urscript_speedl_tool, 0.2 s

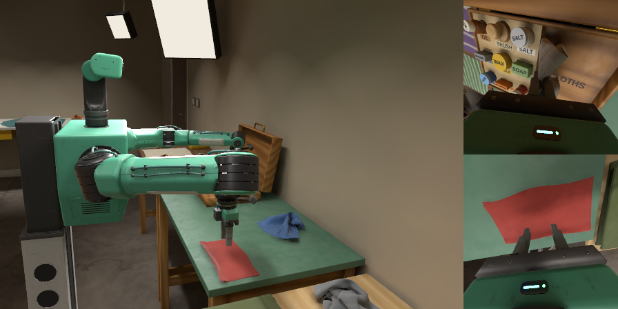R -1 571 1103, 0 100 0, 32 0 -95, 44. L 16 528 1786, -14 93 35, 32 37 -87, 7. Base. Camera 648, 1 24 97, 100 -3 0

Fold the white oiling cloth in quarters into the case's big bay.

speedl(in_tool([0.000, -0.002, 0.000, 0.00, 0.00, 0.00]), a=5) # right
rq_move(152) # right
speedl(in_tool([-0.001, -0.084, -0.023, -0.20, 0.00, 0.00]), a=5) # left
rq_move(243) # left
set_base([0.000, 0.000, 0.00])
